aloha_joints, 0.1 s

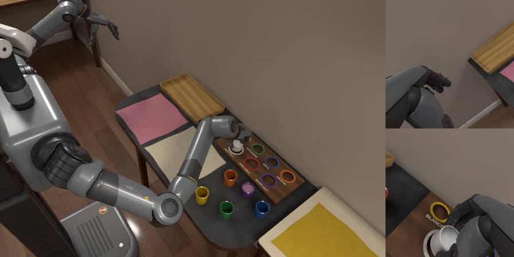R joints 38 50 -35 93 39 -64 38, 697 -264 62, 6 1 -100, 100 3 6, 41, tips 17 18 123, 26 74 125, 6 76 124, -13 42 57. L joints -7 73 38 131 78 -93 28, 446 410 272, 0 0 -100, -100 0 0, 96, tips 17 13 122, 29 -106 123, 6 -107 125, -18 -107 121. Torso joints 598. Base. Camera 78 -755 965, 42 53 -74, 82 -58 4
[-0.116, 1.267, 0.670, 2.285, 1.353, -1.622, 0.482, 1.00, 0.017, 0.013, 0.122, 0.029, -0.106, 0.123, 0.006, -0.107, 0.125, -0.018, -0.107, 0.121, 0.670, 0.876, -0.612, 1.620, 0.681, -1.113, 0.658, 0.42, 0.017, 0.018, 0.123, 0.026, 0.074, 0.125, 0.006, 0.076, 0.124, -0.013, 0.042, 0.057, 0.598, 0.000, 0.000, 0.000]

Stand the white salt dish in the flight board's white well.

[-0.116, 1.266, 0.671, 2.286, 1.353, -1.623, 0.482, 1.00, 0.017, 0.013, 0.122, 0.029, -0.106, 0.123, 0.006, -0.107, 0.125, -0.018, -0.107, 0.121, 0.660, 0.866, -0.619, 1.606, 0.672, -1.102, 0.659, 0.27, 0.019, 0.033, 0.121, 0.025, 0.066, 0.123, 0.006, 0.069, 0.122, -0.013, 0.041, 0.058, 0.598, 0.000, 0.000, 0.000]
